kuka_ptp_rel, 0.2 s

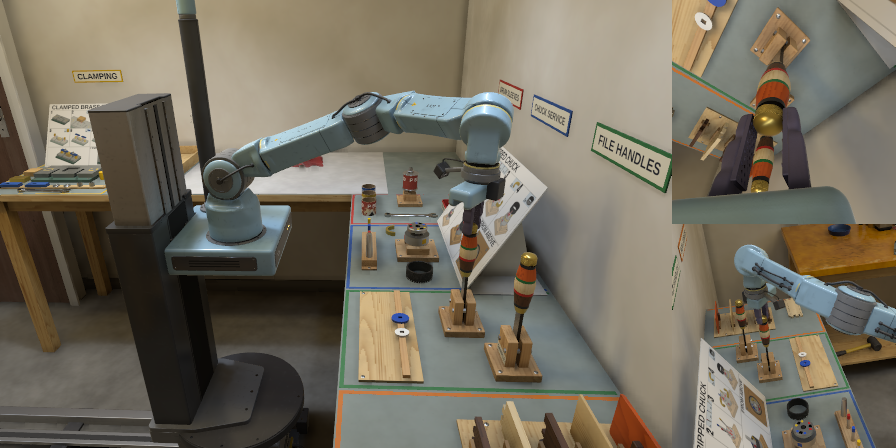R joints 6 66 -76 52 -80 -115 -161, 631 -331 231, -1 -1 -100, 62 79 -2, 24. Torso joints 515. Base. Camera 419 -1148 592, -6 91 -41, 100 6 -2

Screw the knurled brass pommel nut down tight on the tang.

PTP_REL {A1 0.21, A2 -0.04, A3 0.27, A4 -0.28, A5 -0.17, A6 -0.01, A7 3.14}
GRIP(14.1)
